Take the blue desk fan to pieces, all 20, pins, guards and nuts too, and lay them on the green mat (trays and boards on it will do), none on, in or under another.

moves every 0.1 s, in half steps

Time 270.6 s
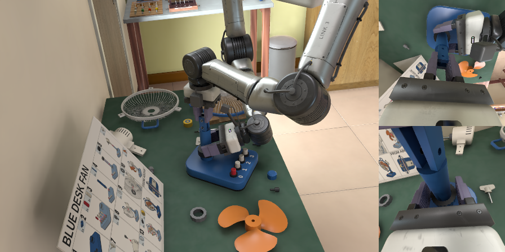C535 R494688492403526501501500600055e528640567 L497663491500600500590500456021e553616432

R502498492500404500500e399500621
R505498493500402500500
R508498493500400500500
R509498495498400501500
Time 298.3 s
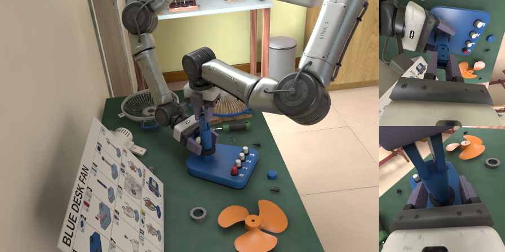C535 R499686489563526427424500435067e450606563 L497663492501600501590500457021e553616432

R493500495500582500500
R492500498501572502500
R492498498500568500500e614576614
R493500500500568500500
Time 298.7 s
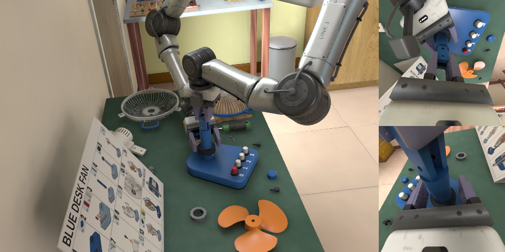C535 R498686489516526405401500483067e468622591 L497663492501600501590500457021e553616432

R493500500500572500500
R492500502500580500500e663564543
R492500502500590500500e659554508
R490502503500596500500
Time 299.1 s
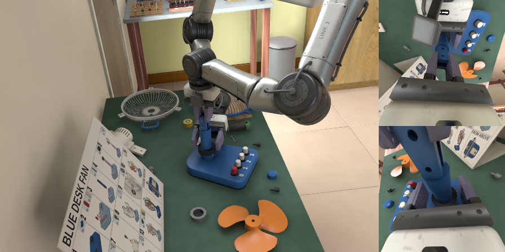C535 R496686489464526410407500537067e499635601 L497663492500600501590500457021e553616432

R493502504500598500500
R494502506500600500500
R495502507502598499460
R500500507502592499460
